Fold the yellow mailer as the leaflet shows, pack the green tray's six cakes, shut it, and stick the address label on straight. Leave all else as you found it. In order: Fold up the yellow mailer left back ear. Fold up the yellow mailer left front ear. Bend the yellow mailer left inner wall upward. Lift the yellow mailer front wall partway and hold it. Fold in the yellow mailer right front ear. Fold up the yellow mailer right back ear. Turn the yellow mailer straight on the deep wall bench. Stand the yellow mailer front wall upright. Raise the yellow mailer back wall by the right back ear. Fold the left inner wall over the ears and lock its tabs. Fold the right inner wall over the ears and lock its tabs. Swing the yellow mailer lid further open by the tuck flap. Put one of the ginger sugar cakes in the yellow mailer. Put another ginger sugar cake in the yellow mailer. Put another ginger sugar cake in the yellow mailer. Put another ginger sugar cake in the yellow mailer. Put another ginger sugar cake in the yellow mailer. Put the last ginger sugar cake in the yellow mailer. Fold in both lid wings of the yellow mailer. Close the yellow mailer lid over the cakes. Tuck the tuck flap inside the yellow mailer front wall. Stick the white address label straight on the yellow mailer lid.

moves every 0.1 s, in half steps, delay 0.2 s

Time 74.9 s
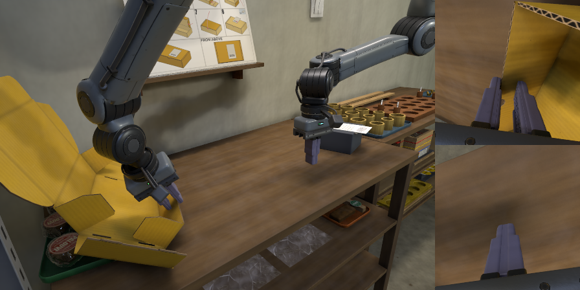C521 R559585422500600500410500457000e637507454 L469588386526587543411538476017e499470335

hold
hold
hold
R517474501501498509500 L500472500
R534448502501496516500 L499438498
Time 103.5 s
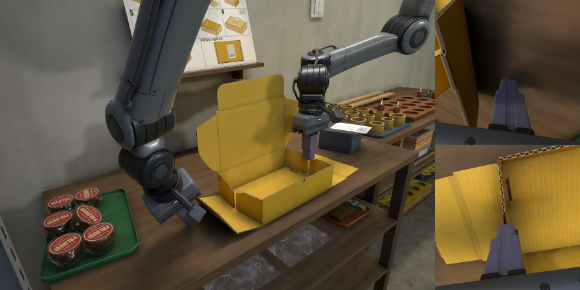C521 R558584427500600500418500443000e633506459 L478592376517587546418539459000e502467320

L536490524
L531476519
L527464516499498503540
L529462517498498504540
L533464519496498505540e494474483
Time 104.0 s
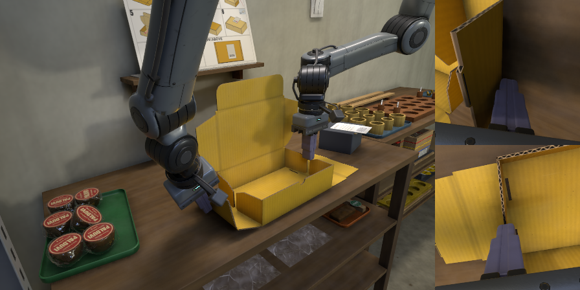C521 R558583427499600500418500443000e633506459 L487588382517587546417538458000e502466316

L532472520496498505540
L532482520498500504540
R504514502 L534490521498500501537
R504520502 L535492523
L535496525
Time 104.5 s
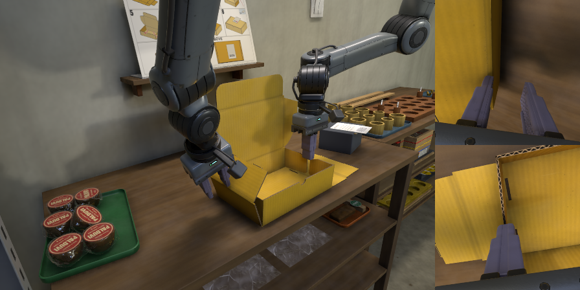C521 R558583427500600500418500443000e633506459 L494580388512589544416533456045e502460311

L536502527
L539508528
L535510523
L522508512
hold
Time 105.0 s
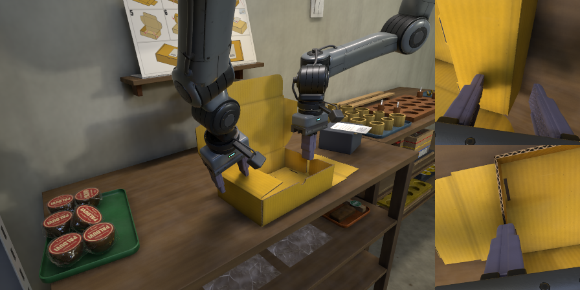C521 R558583426499600500418499443000e632506459 L504580394512589544417533456060e502462312

hold
hold
L499502498500500500486
hold
hold
hold
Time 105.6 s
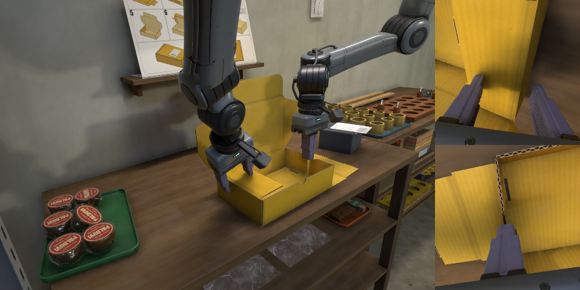C521 R558583427499600500418499443000e632506459 L505580396512589544417533456060e503463313

hold
L500500500
L503502498499500503500
L511504495500498504500
L515510493500496512500
